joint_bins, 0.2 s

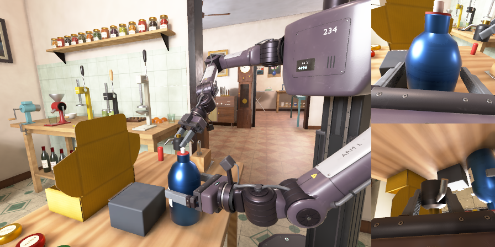R joints 90 72 -122 118 -14 -33 -79, 537 -255 918, 71 14 -69, -18 98 0, 45. L joints 56 17 -112 51 35 27 -101, 613 -67 858, 41 -91 -9, -91 -42 -1, 110. Torso joints 762. Base. Camera 824 367 1126, -45 -87 -19, -89 46 -4

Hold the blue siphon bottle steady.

137 116 139 123 112 157 117 81 128 128 128 128 128 128 128 255 128 128 128 128
